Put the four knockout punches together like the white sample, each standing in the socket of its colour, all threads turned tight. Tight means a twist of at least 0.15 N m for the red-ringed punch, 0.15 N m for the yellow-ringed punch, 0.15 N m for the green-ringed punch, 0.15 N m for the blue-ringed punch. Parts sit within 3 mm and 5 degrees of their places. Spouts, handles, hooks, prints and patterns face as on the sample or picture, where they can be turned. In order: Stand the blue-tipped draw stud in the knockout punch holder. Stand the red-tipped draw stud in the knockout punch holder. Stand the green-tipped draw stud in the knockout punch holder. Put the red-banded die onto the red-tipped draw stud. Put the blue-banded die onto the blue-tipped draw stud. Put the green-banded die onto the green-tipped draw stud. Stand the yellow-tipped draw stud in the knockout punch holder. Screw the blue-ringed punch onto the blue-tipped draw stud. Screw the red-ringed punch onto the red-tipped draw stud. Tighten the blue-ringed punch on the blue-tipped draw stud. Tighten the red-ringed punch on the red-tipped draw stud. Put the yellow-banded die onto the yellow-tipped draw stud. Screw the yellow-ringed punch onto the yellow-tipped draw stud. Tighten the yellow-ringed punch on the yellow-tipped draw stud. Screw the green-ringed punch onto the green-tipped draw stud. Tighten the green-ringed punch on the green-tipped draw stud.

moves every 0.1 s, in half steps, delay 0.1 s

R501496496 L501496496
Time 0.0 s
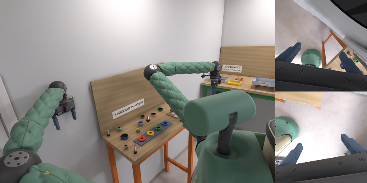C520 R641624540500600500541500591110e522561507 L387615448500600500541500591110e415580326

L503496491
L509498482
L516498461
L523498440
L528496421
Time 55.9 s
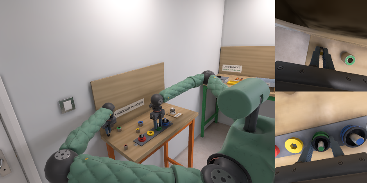C520 R525665500500600500573500568045e637592555 L432664493481596520573500568010e426605356

hold
hold
R503498500
R503494500 L503490500500498500500
R503484500 L504480498500494500500
R503464502 L517468498500490500500e505484516
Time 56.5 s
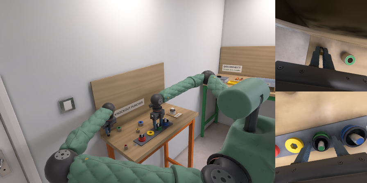C520 R524664500500600500573500568058e637592555 L432664493481596520573500568010e426605356

R502444507 L541460496500488500500
R505436524 L568460493500486500500
R504440551e520490497 L590472493500484500500
R505452574e527496500 L600482493498484499500
R505468586e522510504 L604488491498484499500
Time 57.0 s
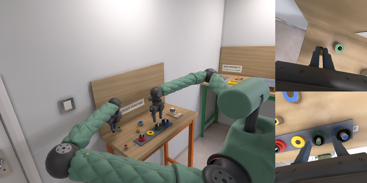C520 R525651506500600500573500568058e642588554 L445656491479596518564500577010e428599358

R504480591e518516506 L604490491500484500500
R504488591e515518506 L604492491500484500500
R504490591e511518506 L606492490500484500500
R503494585e506516505 L603494490500484500500
R503498570e501518506 L603496490498484499500
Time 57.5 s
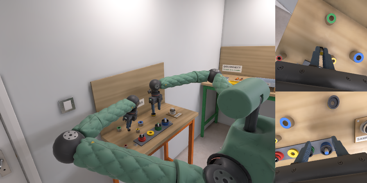C520 R525646531500600500573500569058e650590555 L473654489476596514551500586010e431592368

R503504542 L601496489498484499500
R502504521 L601498489500484500500
L598498489500484500500e526482565
L580500490501488498500e523488555
L555504494501490498500e516498542
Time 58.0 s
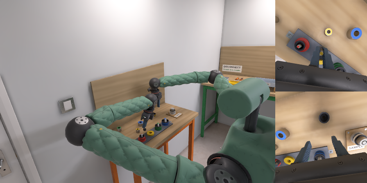C520 R526647543500600500573500568058e652592555 L501654487474596510537501593010e437585384

R498498496 L529506494e508504526
L508502496500496500500
L500498497500498500500
hold
hold
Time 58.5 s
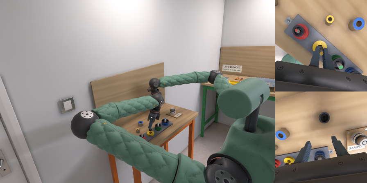C520 R526647543500600500573500568058e652592555 L509655486474596509532500595010e440584389

hold
R500496497
R498496496 L496498495
R498496493
hold
R500496497
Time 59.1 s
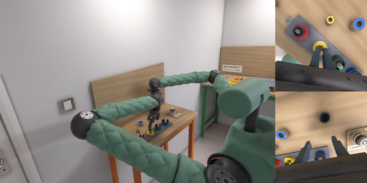C520 R525647542500600500573500568058e651592555 L508655486474596509532500595010e440584388

hold
hold
L501504496
L501512496
L500518497
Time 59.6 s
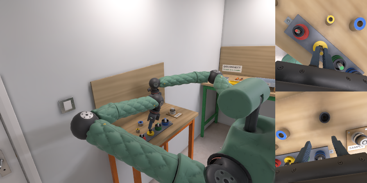C520 R525647542500600500573500568058e651592555 L508656486474596509532500595010e440584388

L500522497
L501522496
L501514498
L501506498
hold
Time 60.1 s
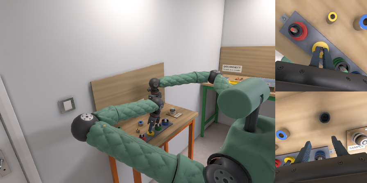C520 R525647542500600500573500568058e651592555 L508662486474596509532500595010e439587390

hold
L501496496500500500514
hold
L500498497
hold
L500496497
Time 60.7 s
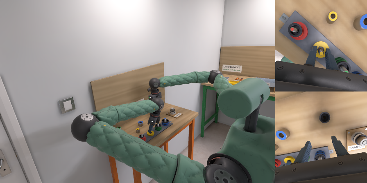C520 R525647542500600500573500568058e651592555 L508662486474596509532500595024e439587390

R493498492 L500486497
R484502485 L500474497
R466506475 L498454496
R451512465e436500499 L493434492501500498514e503476482
R440516457e422500497 L474432475500490497500
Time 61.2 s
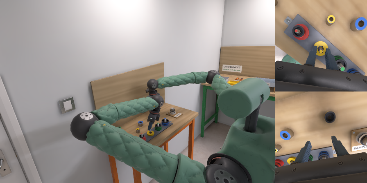C520 R520648539500600500573500569058e647592555 L508655486474596509532500595024e439585389

R432518451e414506495 L450442457499476494500
R427520450e410508492 L435472443498462489500
R425522451e408508488 L427498437498450486500
R429522451 L424516435498444486500
R437522455 L425522436501442486500
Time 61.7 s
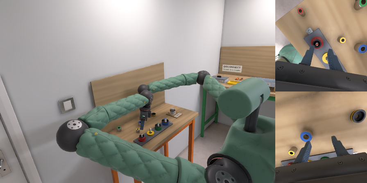C520 R501655526500600500573500568058e627591553 L493647473481598500501500600038e435583370

R454518465 L427524437502442487500e475542411
R474514481 L431528438502442487500e479540412
R492508491 L435528443505444486500e483544412
L439530449507444488500e487546415
L456526462506454492500
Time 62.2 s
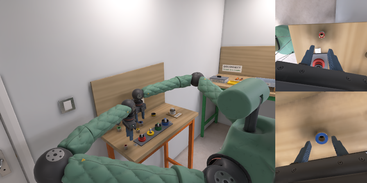C520 R492659520500600500573500568058e614593551 L472655457496600497448500586038e429594344

L477518480505468494500
L490510493502482497500
hold
hold
hold
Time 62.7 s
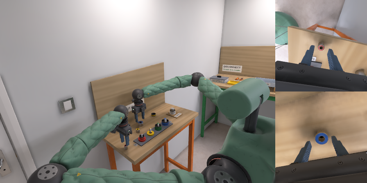C520 R492659520500600500573500568058e614593551 L467659452500600500432500573038e428599333

hold
hold
R504498501 L504496501
R506498502 L506496502
hold
hold
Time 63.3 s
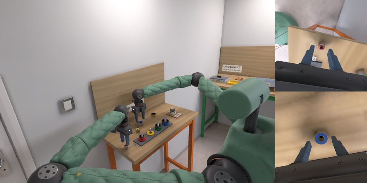C520 R492659520500600500573500569058e615593551 L467659453500600500432500573038e428599333

hold
R503504500 L503506500
R502514501 L502516501
R502524501 L502524501
R503528500 L502528501
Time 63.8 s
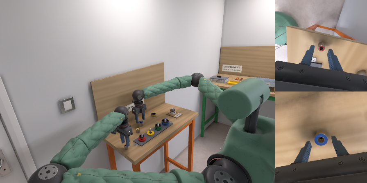C520 R492662520500600500573500568058e615594551 L467662453500600500432500573038e427600333

R503522500 L503522500
R503514500e486510499 L504512498
hold
L503498500
hold
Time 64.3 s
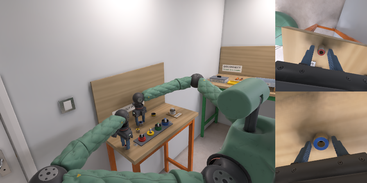C520 R492666520500600500573500568058e614596552 L467667453500600500432500573038e427602334

R503498500500500500460 L502498501500500500462
R503498500500500500460
R503498500500500500460
R503496500500500500490
R503496500500500500490
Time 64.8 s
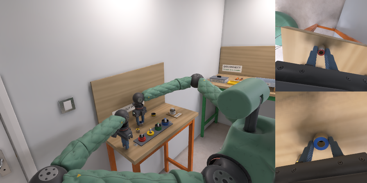C520 R492667520500600500573500569043e614596552 L467667453500600500432500573021e427603334

R503496500500500500490
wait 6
R503492500500498500500
R503482500500494500500
R517468498500486500500
R538456496500480500500
R560450493500478500500
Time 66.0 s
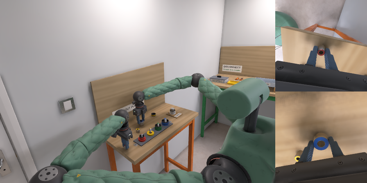C520 R494662520501600500567500574043e615595552 L467667453500600500432500573021e427603334

R580454490500476500500
R590460490500476500500e572494511
R596462489500476500500e578494509
R594466488500476500500e577500508 L503496500
R597470488498476499500e580506507
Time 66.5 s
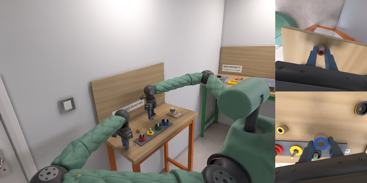C520 R516652518500600501549499587043e635591554 L467667453500600500432500573021e427603334

R596472490498476499500e579506505
R593476490500476500500
R577488491500478500500
R548506493498484499500
R520512497500490497500
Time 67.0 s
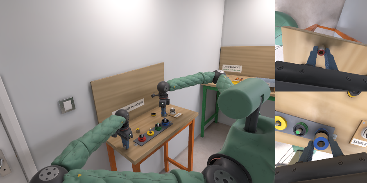C520 R539647515499600500530500596043e658593555 L468666453500600500432500573021e427603334

hold
R501498498
hold
hold
hold
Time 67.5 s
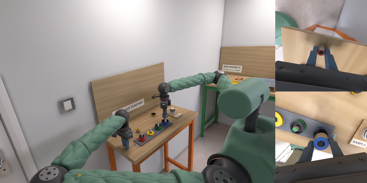C520 R540649515501600500527500596043e660594555 L467667453500600500432500573021e427603334

R500502497 L503492500500478500500e501490508
R500510497 L504484501500454500500
R501516498 L514474508500428500500
R503520500 L525468514500408500500e504474531
R503524500 L534464521499400502500e507462540
